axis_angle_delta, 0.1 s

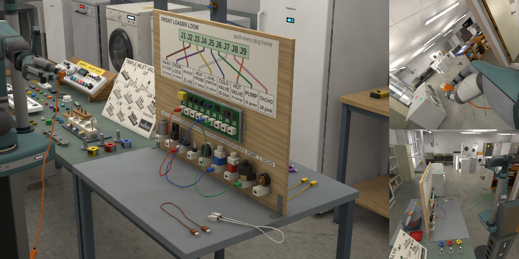R 699 -134 610, 91 38 -18, 38 -93 -5, 5, tips 17 33 124, 17 60 125, 7 45 63. Base. Camera 2028 -996 995, -65 68 -33, 72 69 -1

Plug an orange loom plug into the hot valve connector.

position: 0.0 0.0 0.0; rotation: -0.09 -0.03 -1.00 0.2; gripper: 0.0; thumb: 0.2 1.7 -0.6; index: 0.2 -1.8 -0.7; middle: 0.0 0.0 0.0
base: -0.1 0.0 0.0
